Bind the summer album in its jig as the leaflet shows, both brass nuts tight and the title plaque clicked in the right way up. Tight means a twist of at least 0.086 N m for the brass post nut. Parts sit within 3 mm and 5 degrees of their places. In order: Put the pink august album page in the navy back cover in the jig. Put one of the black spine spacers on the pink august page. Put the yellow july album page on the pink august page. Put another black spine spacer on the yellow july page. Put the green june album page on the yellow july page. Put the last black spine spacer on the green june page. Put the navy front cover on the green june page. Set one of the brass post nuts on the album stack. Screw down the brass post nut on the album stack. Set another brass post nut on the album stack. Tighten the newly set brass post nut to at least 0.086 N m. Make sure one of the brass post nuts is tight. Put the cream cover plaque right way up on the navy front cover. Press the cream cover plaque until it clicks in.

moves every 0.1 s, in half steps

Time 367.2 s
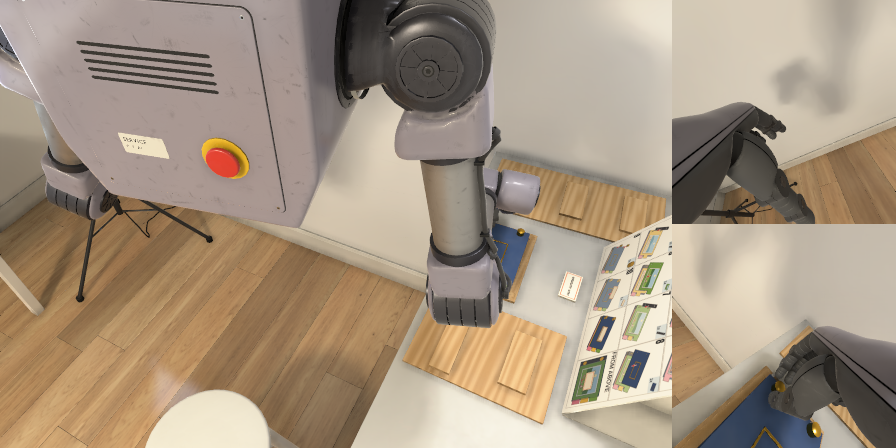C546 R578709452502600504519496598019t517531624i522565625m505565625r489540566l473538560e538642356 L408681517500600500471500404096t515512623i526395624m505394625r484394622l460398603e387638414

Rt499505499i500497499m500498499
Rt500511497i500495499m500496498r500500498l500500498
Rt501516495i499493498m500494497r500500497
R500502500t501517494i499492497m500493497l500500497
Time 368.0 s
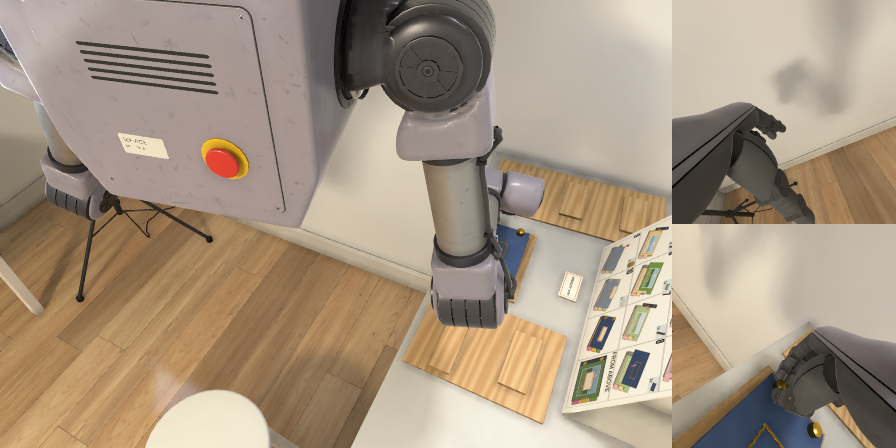C546 R577709451500600505515495599008t515537624i522560625m505559624r489540561l473538556e538642356 L408681517500600500471500404096t515512623i526395624m505394625r484394622l460398603e387638414

R500500502500502498500t502519493i499489496m500493497l500500498
R500502502500512498500t504532484i499482492m500486493r500501498l500501498
R500502502500528500500t506541476i498477489m500482490r500501498l500501498
R500502502500552500500t507541475i498477489m500482490l500501498
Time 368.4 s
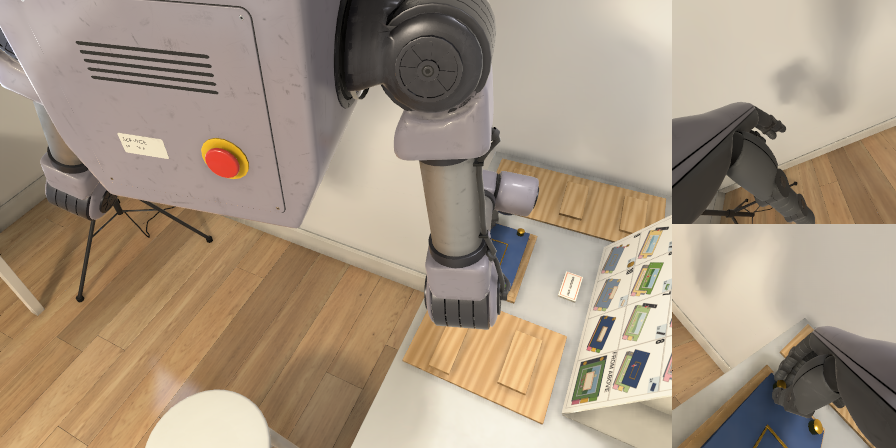C546 R577709451501600504525496597006t514537623i522559624m505558624r488541558l473539553e535642356 L408681517500600500471500404096t515512623i526395624m505394625r484394622l460398603e387638414

R501502504500566500500t508541475r500501498
R499500504502556500500m500481490r500501499l500501499
R501500504502540498500l500501499
R501500504500530498500
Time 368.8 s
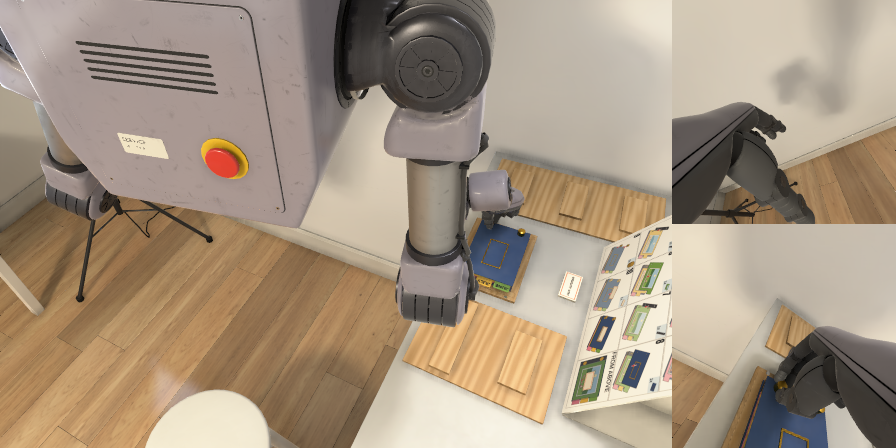C546 R577709451503600504559495581005t510538623i521557624m505559624r488542556l472540552e526644359 L408681517500600500471500404096t515512623i526395624m505394625r484394622l460398603e387638414

R500500502500528500500t514541475i498479490m500480489r500501499l500501499
R502500502500528500500
R500500500500498500500
Rt516542475
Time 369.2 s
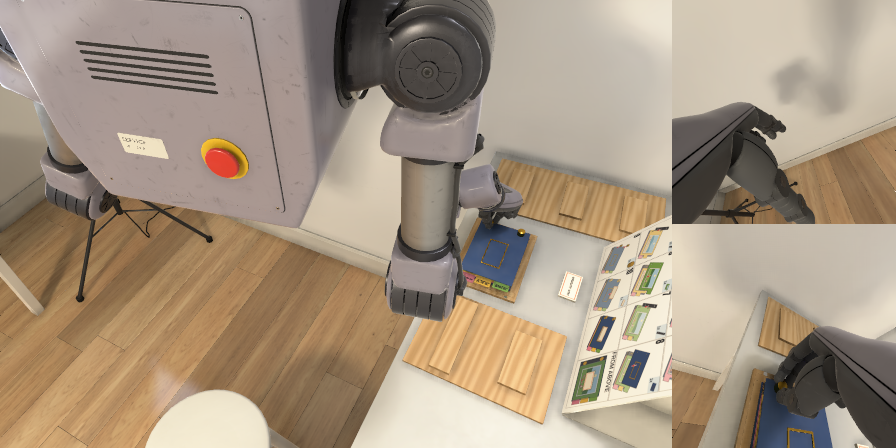C546 R577709452503600503568495573005t509538623i521557624m505559624r488543555l472540551e524644361 L408681517500600500471500404096t515512623i526395624m505394625r484394622l460398603e387638414

R502500500
Rt516542474
hold
hold
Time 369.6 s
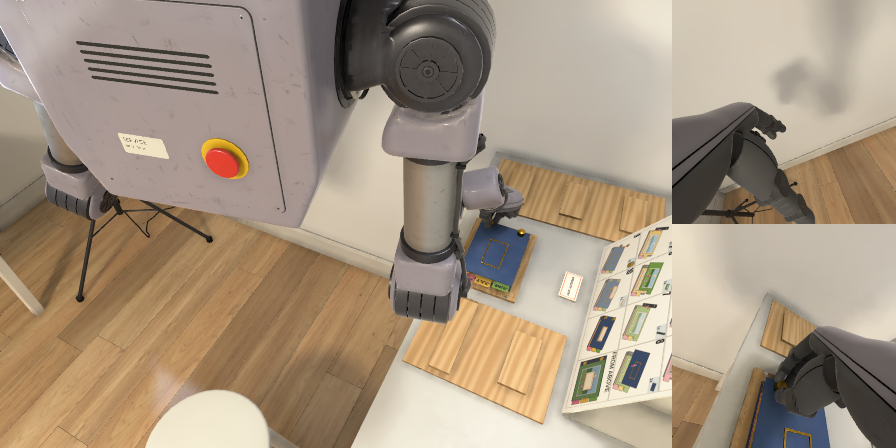C546 R577709451503600503566495575006t511537623i521557624m505558624r488543555l472540551e524644360 L408681517500600500471500404096t515512623i526395624m505394625r484394622l460398603e387638414

hold
R500500502500500500500t510528487i499487494m500488494
Rt501505498i500498499m500498499
Rt499500500i500501500m500501500
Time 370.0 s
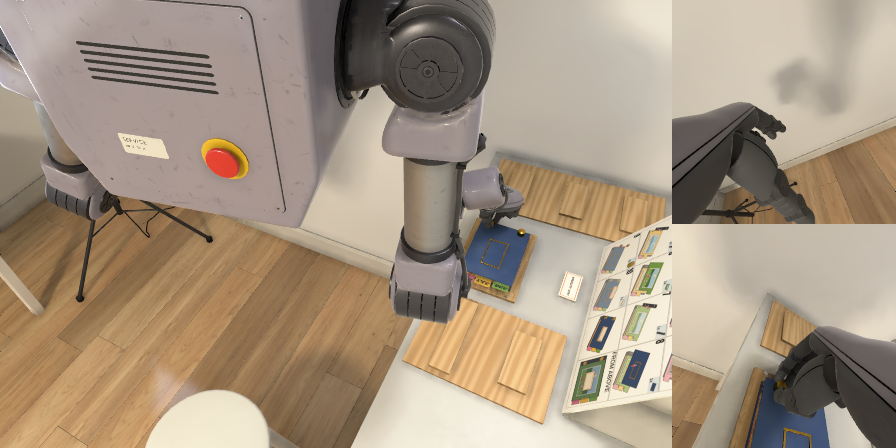C546 R577709451503600503566495575007t512536623i521558624m505558624r488543555l472540551e525644360 L408681517500600500471500404096t515512623i526395624m505394625r484394622l460398603e387638414

Rt500499500
Ri500501500m500501500
Rt501500500i500501500
Rt501497500i500504500m500504500
Rt503492500i501508500m500508500r500498504l500498503
